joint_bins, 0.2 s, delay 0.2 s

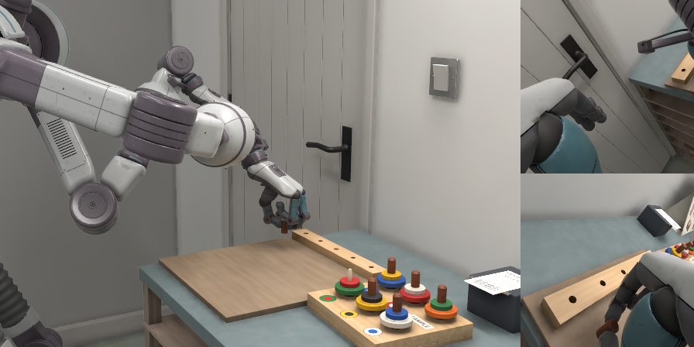R joints 95 28 -96 101 -141 95 -68, 723 -45 53, 0 -1 -100, 81 -58 0, 3, tips 24 41 133, 27 72 135, 9 55 84. L joints 44 -23 17 138 -19 -115 -32, 561 218 206, 0 0 -100, -100 0 0, 119, tips 21 13 152, 30 -130 154, 6 -130 154. Torso joints 494. Base. Camera 634 -1710 571, 2 97 -22, 100 -2 0

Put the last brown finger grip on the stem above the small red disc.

133 145 128 130 130 114 110 0 128 128 128 128 128 128 128 128 127 128 128 128 128 128 128 128 255 128 128 128 128 128 128 128 128 128 128 128 128 128
